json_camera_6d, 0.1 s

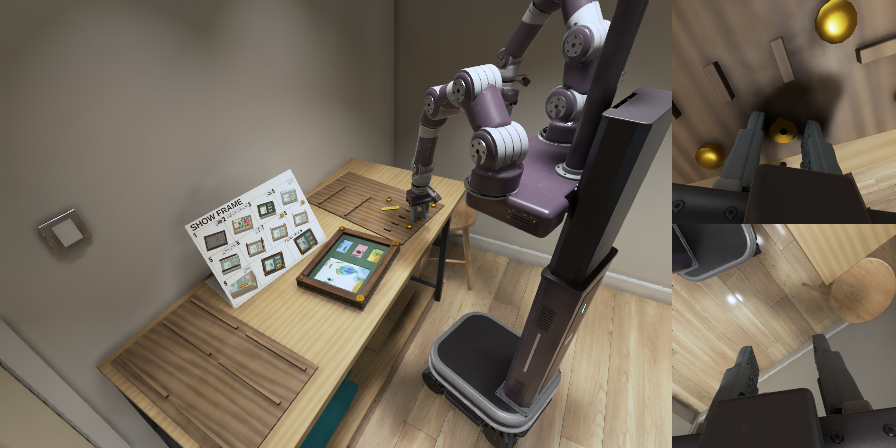R 595 -375 1328, 8 79 60, -48 -50 72, 50. L 325 -29 1406, 9 79 60, 95 -25 19, 36. Base. Camera 870, -9 -80 -60
{"right": {"position": [0.595, -0.375, 1.328], "rotation": [-0.871, 0.352, -0.341, -0.483, -0.496, 0.721], "gripper": 0.050}, "left": {"position": [0.325, -0.029, 1.406], "rotation": [-0.302, -0.556, 0.774, 0.949, -0.252, 0.189], "gripper": 0.036}, "base": [0.000, 0.000, 0.000]}

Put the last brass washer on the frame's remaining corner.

{"right": {"position": [0.595, -0.375, 1.329], "rotation": [-0.871, 0.352, -0.341, -0.483, -0.496, 0.721], "gripper": 0.050}, "left": {"position": [0.324, -0.028, 1.407], "rotation": [-0.302, -0.555, 0.775, 0.949, -0.252, 0.189], "gripper": 0.017}, "base": [0.000, 0.000, 0.000]}
